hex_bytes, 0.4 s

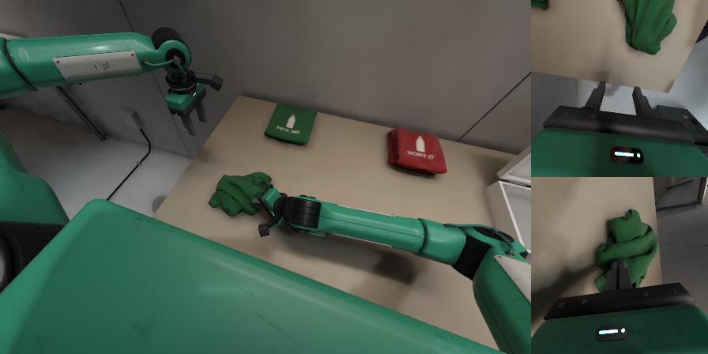R -28 606 318, -61 64 47, -51 -77 39, 2. L -206 424 486, 0 100 0, -34 0 -94, 51. Base. Head 20 55. Camera 1468, 0 82 57, 100 0 0

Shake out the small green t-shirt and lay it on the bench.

6D3B166037D57FA801F9780080080080080080088E800800800800800
